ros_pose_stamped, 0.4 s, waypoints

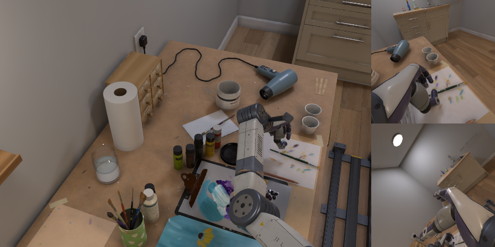R 468 138 539, 45 89 0, 89 -45 5, 96, tips 15 -12 123, 21 106 124, 4 106 125, -13 107 122, -28 104 102. L 686 413 68, -7 -47 -88, -99 14 0, 8, tips 17 -30 106, 18 -64 108, 6 -43 74, -10 -40 66, -22 -39 60. Camera -231 428 1012, 66 25 -70, 35 -94 -1
right_pose: {position: {x: 0.4684, y: 0.1375, z: 0.5391}, orientation: {x: -0.593, y: -0.385, z: -0.610, w: 0.358}}
right_gripper: {position: 0.0960}
right_thumb: {thumb_x: 0.0149, thumb_y: -0.0120, thumb_z: 0.1231}
right_index: {index_x: 0.0211, index_y: 0.1056, index_z: 0.1242}
right_middle: {middle_x: 0.0039, middle_y: 0.1063, middle_z: 0.1253}
right_ring: {ring_x: -0.0126, ring_y: 0.1067, ring_z: 0.1216}
right_little: {little_x: -0.0282, little_y: 0.1043, little_z: 0.1022}
left_pose: {position: {x: 0.6857, y: 0.4130, z: 0.0685}, orientation: {x: 0.637, y: -0.731, z: 0.159, w: 0.186}}
left_gripper: {position: 0.0083}
left_thumb: {thumb_x: 0.0172, thumb_y: -0.0304, thumb_z: 0.1065}
left_index: {index_x: 0.0178, index_y: -0.0641, index_z: 0.1080}
left_middle: {middle_x: 0.0062, middle_y: -0.0432, middle_z: 0.0744}
left_ring: {ring_x: -0.0099, ring_y: -0.0402, ring_z: 0.0663}
left_little: {little_x: -0.0215, little_y: -0.0390, little_z: 0.0599}

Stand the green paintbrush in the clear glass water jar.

right_pose: {position: {x: 0.4680, y: 0.1374, z: 0.5393}, orientation: {x: -0.592, y: -0.386, z: -0.610, w: 0.358}}
left_pose: {position: {x: 0.6875, y: 0.4154, z: -0.0059}, orientation: {x: 0.635, y: -0.734, z: 0.158, w: 0.185}}
left_thumb: {thumb_x: 0.0171, thumb_y: -0.0303, thumb_z: 0.1061}
left_index: {index_x: 0.0171, index_y: -0.0640, index_z: 0.1072}
left_middle: {middle_x: 0.0061, middle_y: -0.0432, middle_z: 0.0745}
left_little: {little_x: -0.0206, little_y: -0.0387, little_z: 0.0593}
